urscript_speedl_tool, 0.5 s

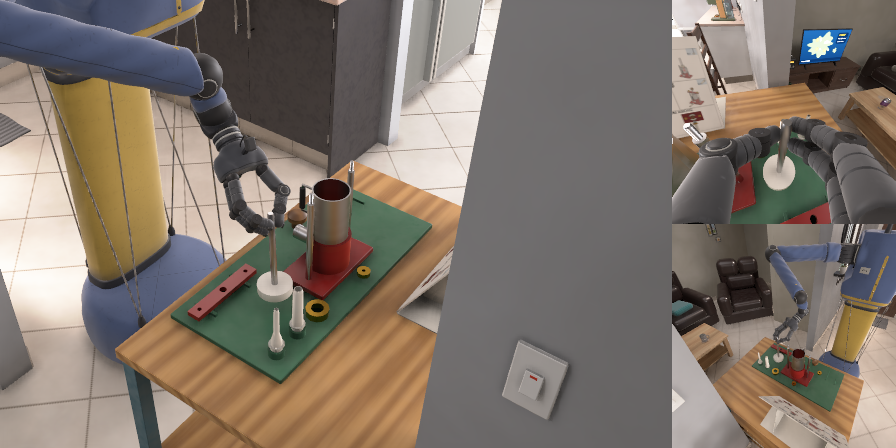R -87 926 1145, 49 54 -68, -81 1 -58, 7, tips 0 -15 176, 15 14 177, -15 15 178. Base. Camera 2030, 3 63 78, 100 -5 0

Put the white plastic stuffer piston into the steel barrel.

speedl(in_tool([0.228, -0.029, -0.109, 0.01, 0.02, 0.02]), a=5)
rq_move(255)
set_thumb([0.000, 0.000, 0.000])
set_index([0.000, 0.000, 0.000])
set_middle([0.000, 0.000, 0.000])
set_base([0.000, 0.000, 0.000])
